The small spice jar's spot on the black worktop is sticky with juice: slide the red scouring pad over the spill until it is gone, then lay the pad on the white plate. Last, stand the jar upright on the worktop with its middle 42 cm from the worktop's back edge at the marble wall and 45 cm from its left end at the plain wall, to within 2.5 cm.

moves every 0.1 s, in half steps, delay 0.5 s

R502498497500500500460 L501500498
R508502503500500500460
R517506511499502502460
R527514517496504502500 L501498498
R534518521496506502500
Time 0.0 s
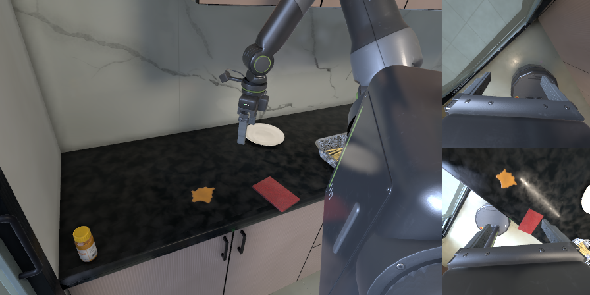C534 R527600421500600500534500594110e563481423 L458687281500600500535500594110e526627255

R538524526496506502500
R540530527499508502500
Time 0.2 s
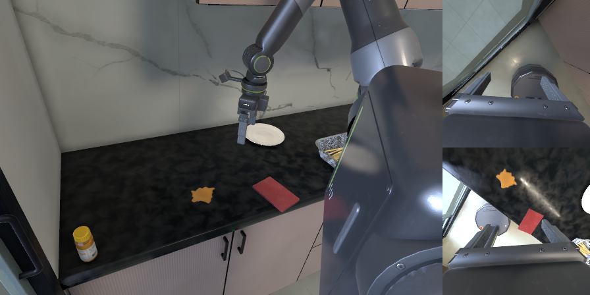C534 R527600421500600500534500594110e564482424 L458687281500600500535500594110e526627255

R542538524499510502500
R543542522501510503466
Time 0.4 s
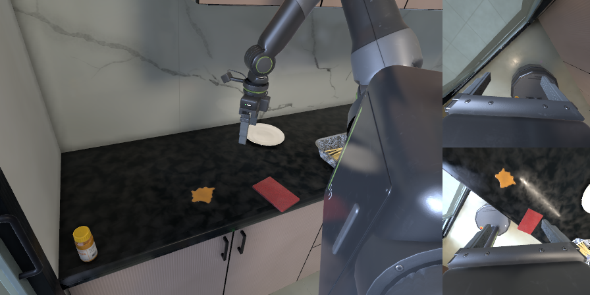C534 R529601423499600498536502593110e571486428 L458687281500600500535500594110e526627255

R546548521501512503500
R547552520501514503500e580592515
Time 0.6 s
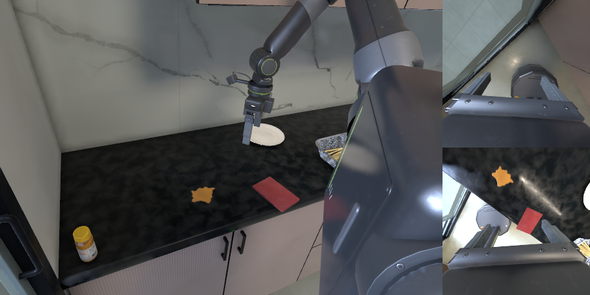C534 R533604426498600496538504592109e580492434 L458687281500600500535500594110e526627255

R545558514503516502500e592620503
R545562507504518500500e594638493
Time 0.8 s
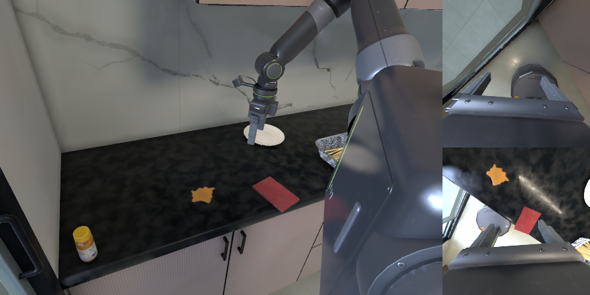C534 R539610430497600496542505590073e589500438 L458687281500600500535500594110e526627255

R542566500503520499500
R541566495503520499500
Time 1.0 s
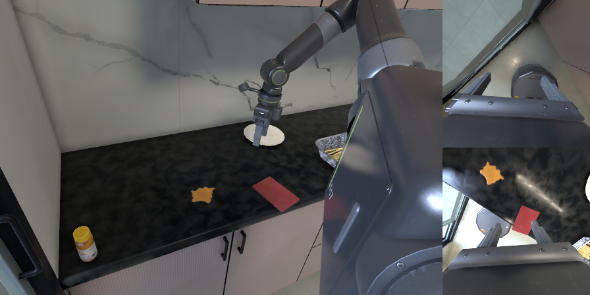C534 R542615432496600496545506589061e599511441 L458687281500600500535500594110e526627254

R536566487503522499500
R532564482504522498500
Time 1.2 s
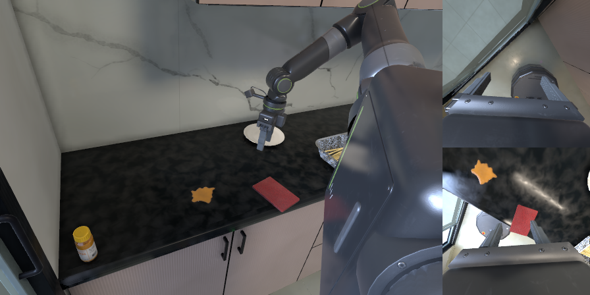C534 R548623434494600497552505585061e609524442 L458687281500600500535500594110e526627254

R528560478502520497500
R523556474502520497500
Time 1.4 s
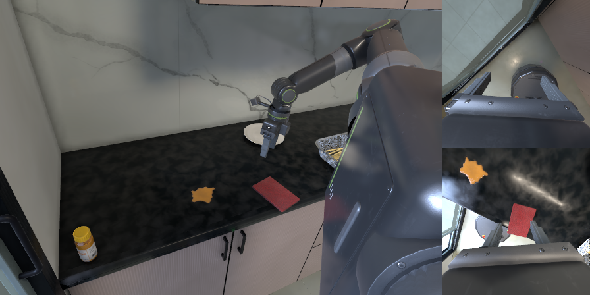C534 R552629435495600498557505582061e618539440 L458687281500600500535500594110e526627254

R519548474502518497500
R517540473500516496500
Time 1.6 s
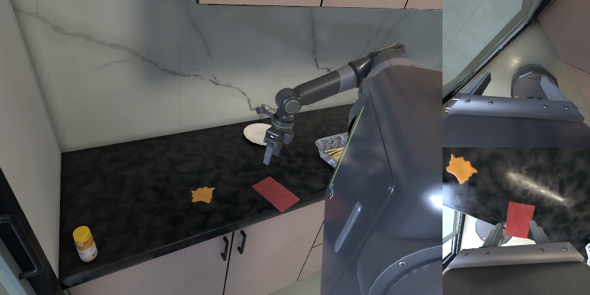C534 R557639433495600500565504576061e625551436 L458687281500600500535500594110e525627254

R513526480500512496500
R506510490
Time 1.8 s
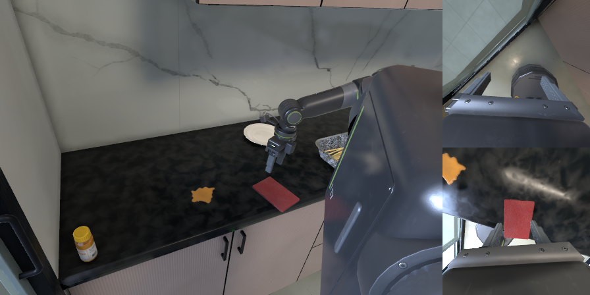C534 R559644432496600500570503572061e630563430 L458687281500600500535500594110e525627254

hold
hold
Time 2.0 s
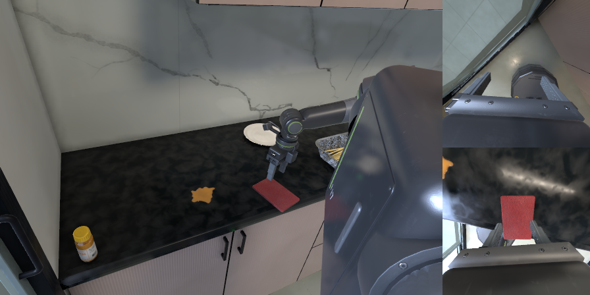C534 R561650429497600501575501566061e632573424 L458687281500600500535500594110e525627255

hold
hold
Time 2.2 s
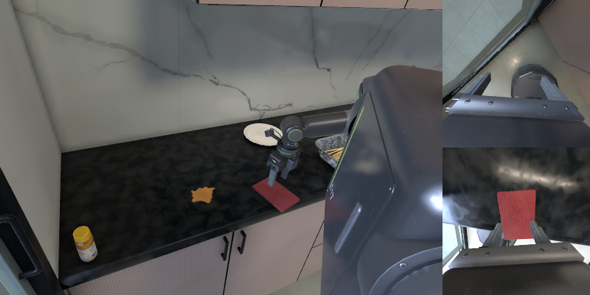C534 R562653427499600502578500563061e633579420 L458687281500600500535500594110e525627255

hold
R502496497
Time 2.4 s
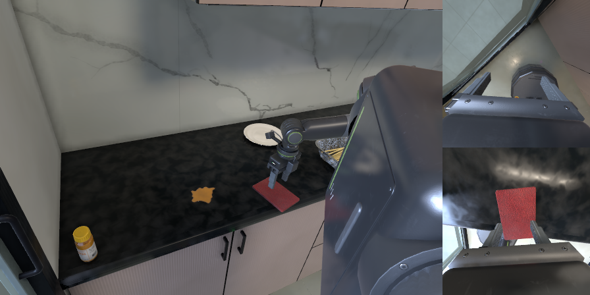C534 R562653426499600502578500562061e633579419 L458687281500600500535500594110e525627255

hold
hold
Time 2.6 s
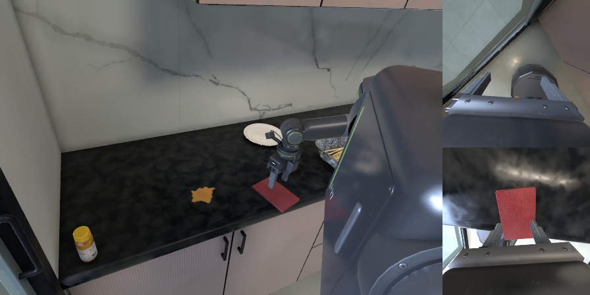C534 R562653427499600502578500562061e633579419 L458687281500600500535500594110e525627255

hold
R503512499502500501500
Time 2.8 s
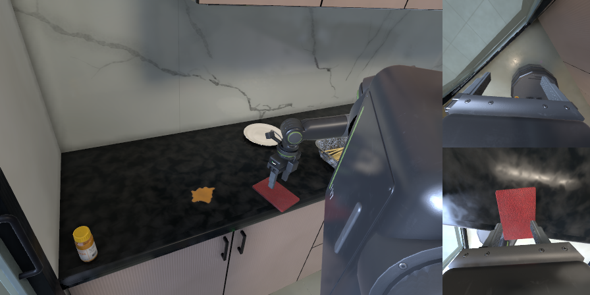C534 R562653426499600502578500562061e633579419 L458687281500600500535500594110e525627255

R502530501502500504500
R502546501504500505500
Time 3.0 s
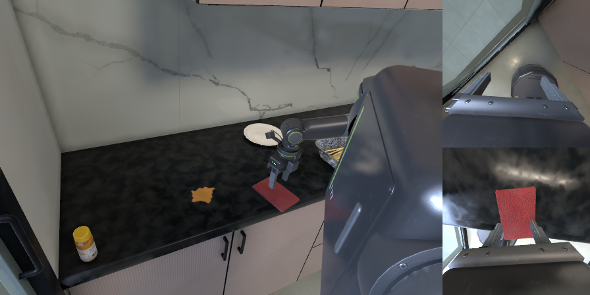C534 R563653426499600502578500562061e633579419 L458687281500600500535500594110e525627255

R501554503507500504500
R502546501
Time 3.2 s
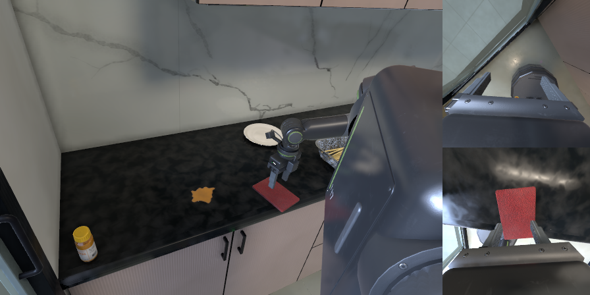C534 R563653426499600502578500562061e633579419 L458687281500600500535500594110e525627255

R498532499
R480516497502502501500
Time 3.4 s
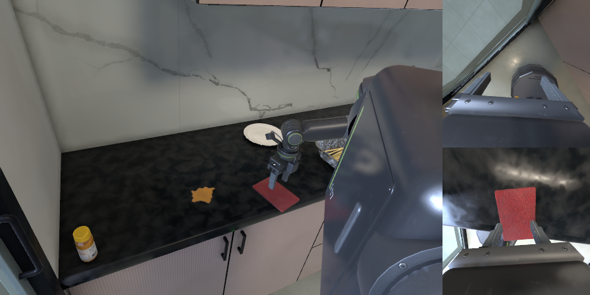C534 R563658427498600503578500562061e634582417 L458687281500600500535500594110e525627255

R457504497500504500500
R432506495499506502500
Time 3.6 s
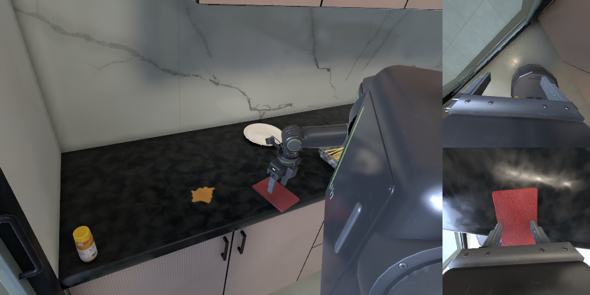C534 R563663427496600505578500562061e634588411 L458687281500600500535500594110e525627255

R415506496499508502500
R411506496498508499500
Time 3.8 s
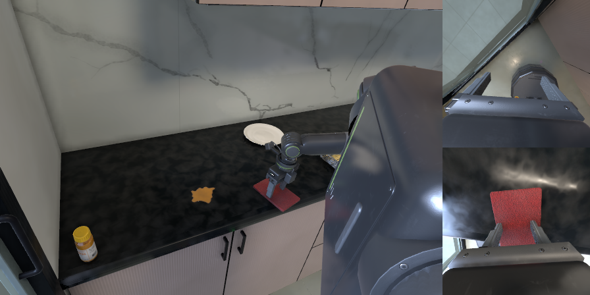C534 R562667427496600505578500562061e633592408 L458687281500600500535500594110e525627255

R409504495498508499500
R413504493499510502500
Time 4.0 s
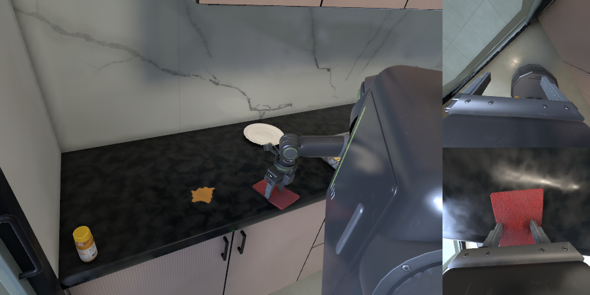C534 R559666427497600505579499561060e630596408 L458687281500600500535500594110e525627255

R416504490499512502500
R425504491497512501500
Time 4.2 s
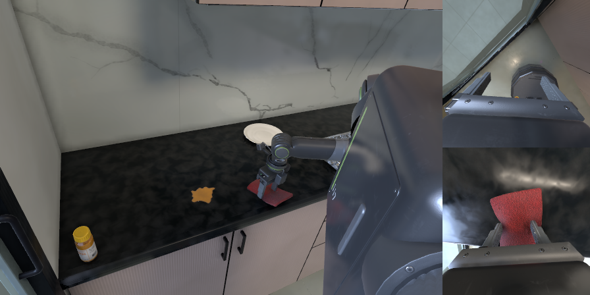C534 R550667427497600505581500559061e622603406 L458687281500600500535500594110e525627255

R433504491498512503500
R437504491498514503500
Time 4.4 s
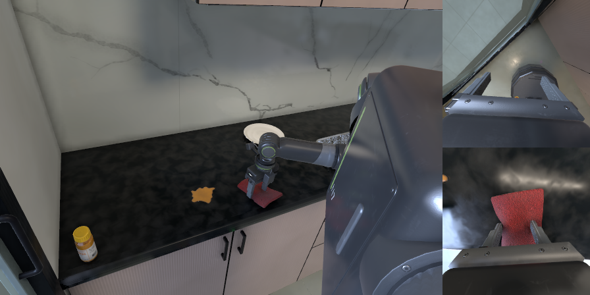C534 R541667427498600505582499557061e612609405 L458687281500600500535500594110e525627255

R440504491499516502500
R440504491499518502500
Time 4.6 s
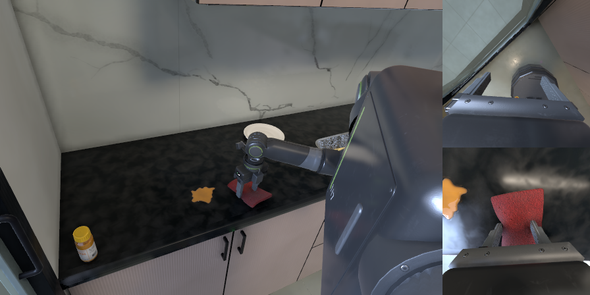C534 R530667426499600504585499552061e603614403 L458687281500600500535500594110e525627255

R438504490498518503500
R440504491498516503500
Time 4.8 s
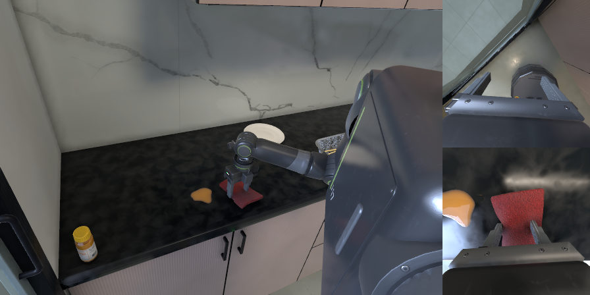C534 R523667425499600504588499548061e595617402 L458687281500600500535500594110e525627255

R440504491499516502500
R439504488499518502500
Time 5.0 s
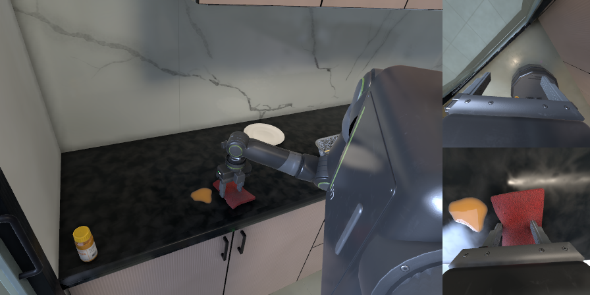C534 R517667424500600504591498542061e588619400 L458687281500600500535500594110e525627255

R439504488498516503500
R441504489498514503500
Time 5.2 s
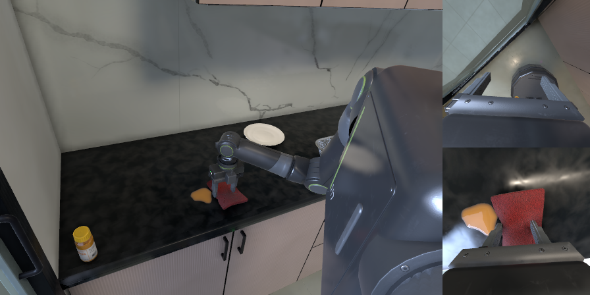C534 R510667423500600503593499537061e581620399 L458687281500600500535500594110e525627255

R442504487498512503500
R448504489499508502500
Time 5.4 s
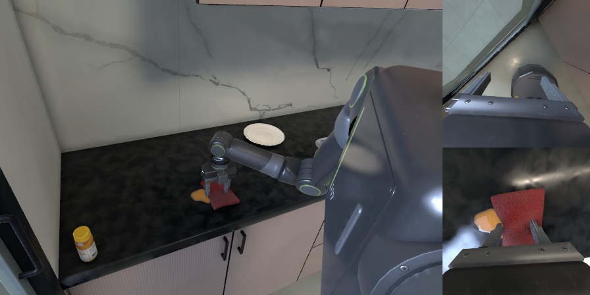C534 R506667423500600503595499532061e574620398 L458687281500600500535500594110e525627255

R459504491499506502500
R490504496
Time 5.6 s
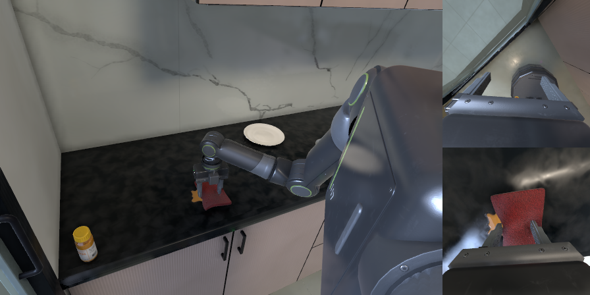C534 R499667422501600503596499527061e567620397 L458687281500600500535500594110e526627255

R522504502
R543506506
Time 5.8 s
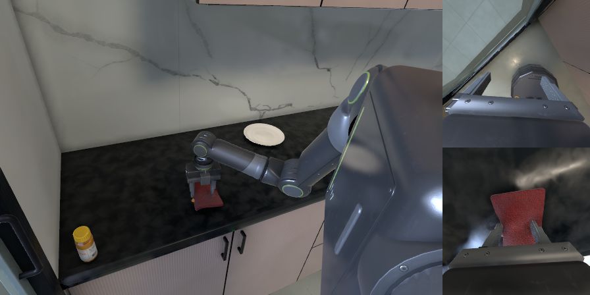C534 R493667421501600502597499522061e561620395 L458687281500600500535500594110e526627255

R554506508
R553506510
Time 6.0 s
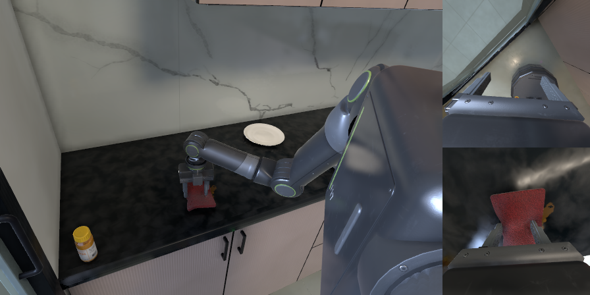C534 R488667420501600502598498520061e556619395 L458687281500600500535500594110e526627255

R543508510
R519508519
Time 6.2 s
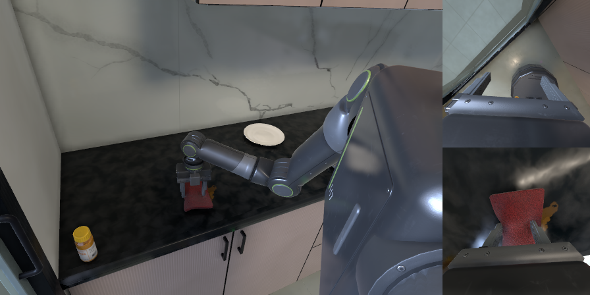C534 R489666420500600502598499520060e558619395 L458687281500600500535500594110e526627255

R492506528
R476506539
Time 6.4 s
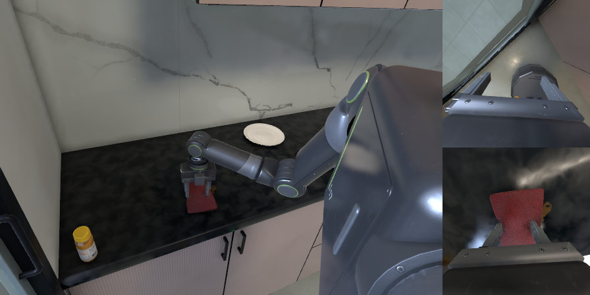C534 R495666421499600502598500520061e563620396 L458687281500600500535500594110e526627255

R469506549502500501497
R478506554502500501509
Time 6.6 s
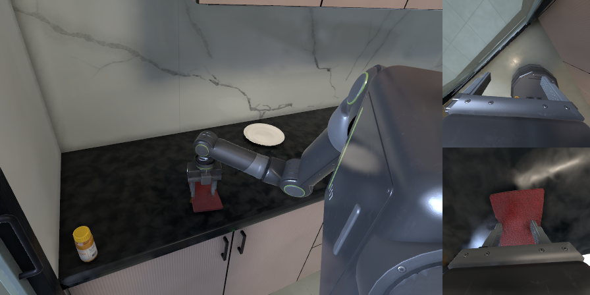C534 R498666421499600502598501520061e567620397 L458687281500600500535500594110e526627255

R493506557
R509506557
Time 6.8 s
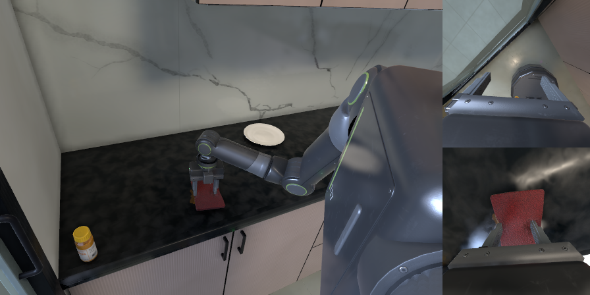C534 R497666424500600501598500520061e566619399 L458687281500600500535500594110e526627255

R519506559
R527506562
